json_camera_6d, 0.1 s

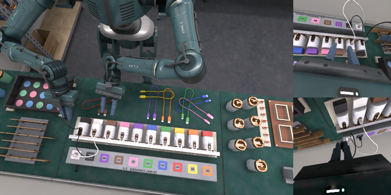R -334 80 667, -6 85 52, 99 10 -6, 11. L -168 58 687, -20 94 29, -97 -24 10, 34. Base. Camera 825, -1 -34 -94
{"right": {"position": [-0.334, 0.080, 0.667], "rotation": [0.105, -0.518, 0.849, 0.993, 0.104, -0.059], "gripper": 0.011}, "left": {"position": [-0.168, 0.058, 0.687], "rotation": [-0.160, 0.257, -0.953, -0.967, -0.236, 0.099], "gripper": 0.034}, "base": [0.000, 0.000, 0.000]}

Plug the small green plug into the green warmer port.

{"right": {"position": [-0.316, 0.106, 0.686], "rotation": [0.105, -0.517, 0.850, 0.993, 0.104, -0.059], "gripper": 0.000}, "left": {"position": [-0.128, 0.065, 0.742], "rotation": [-0.202, 0.206, -0.958, -0.938, -0.322, 0.129], "gripper": 0.034}, "base": [0.000, 0.000, 0.000]}
